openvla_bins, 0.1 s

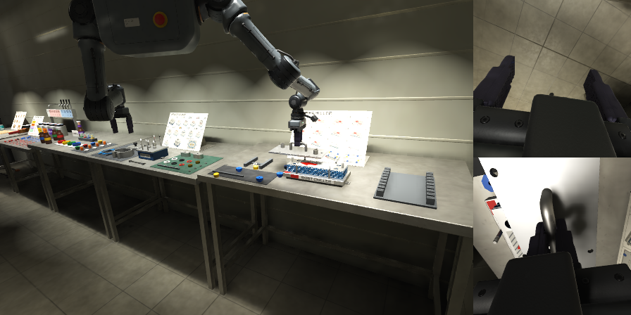R 309 -71 1324, 7 95 31, 55 -30 78, 14. L -614 -145 1424, 8 95 30, 94 3 -34, 94. Base. Camera 505, -8 -95 -30

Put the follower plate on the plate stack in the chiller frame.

144 130 116 128 128 128 1 128 128 128 128 128 128 255 128 128 128
